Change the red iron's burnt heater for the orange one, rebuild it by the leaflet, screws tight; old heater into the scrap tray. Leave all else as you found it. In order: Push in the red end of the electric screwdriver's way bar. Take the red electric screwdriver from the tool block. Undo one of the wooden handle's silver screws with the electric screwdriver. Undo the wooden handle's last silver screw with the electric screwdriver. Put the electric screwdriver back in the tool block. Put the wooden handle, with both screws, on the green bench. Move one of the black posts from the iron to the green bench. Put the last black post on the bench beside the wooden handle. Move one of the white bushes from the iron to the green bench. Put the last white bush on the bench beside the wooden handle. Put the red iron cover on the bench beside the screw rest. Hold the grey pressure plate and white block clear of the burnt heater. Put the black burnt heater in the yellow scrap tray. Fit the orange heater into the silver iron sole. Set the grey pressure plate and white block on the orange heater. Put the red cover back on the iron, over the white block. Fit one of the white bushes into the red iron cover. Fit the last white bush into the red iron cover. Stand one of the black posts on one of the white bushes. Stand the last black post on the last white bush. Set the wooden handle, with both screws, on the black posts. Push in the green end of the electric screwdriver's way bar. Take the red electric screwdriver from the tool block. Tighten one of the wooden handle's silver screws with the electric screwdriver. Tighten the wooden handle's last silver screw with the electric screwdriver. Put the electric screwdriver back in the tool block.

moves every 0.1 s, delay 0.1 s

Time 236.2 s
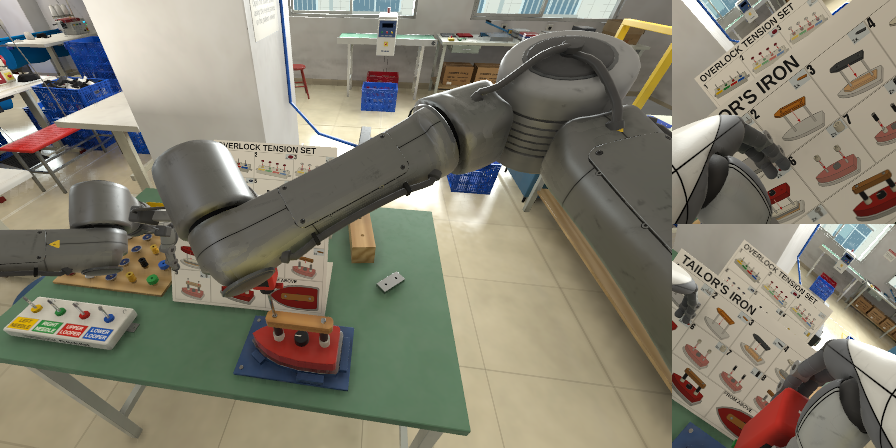C540 R468593336500600501509499600035t514524634i527575635m508576635r489546560e553526320 L416625369500600500485500401074t511494634i526404635m507403635r489456571e356544280 E508540

R502498498500496500500t500544482
R501492499500497500500t500544482
R502486499t500544482
R507483497500501501500t500544482
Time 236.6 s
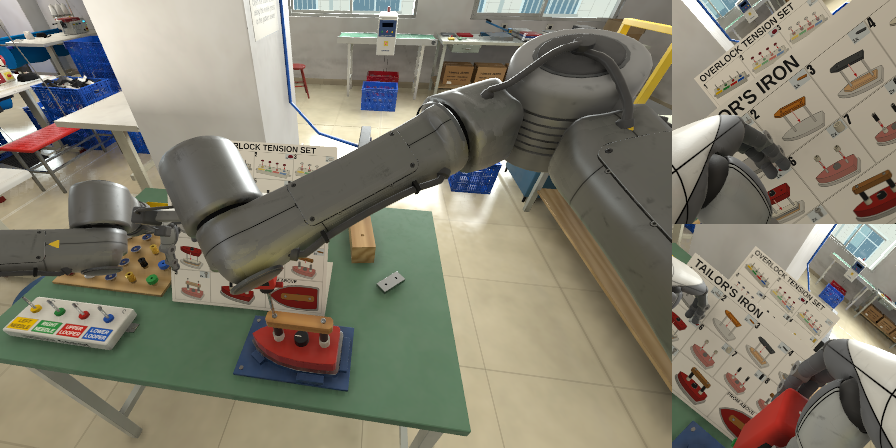C540 R469591336500600500503500600036t514524634i526575635m507576635r489546560e556525319 L416625369500600500485500401074t511494634i526404635m507403635r489456571e356544280 E508540

R515485496500502501500t500544482
R528489495500503500500t500544482
R539493495500505500500t500544482
R544498494500505500500t500544482e536497497
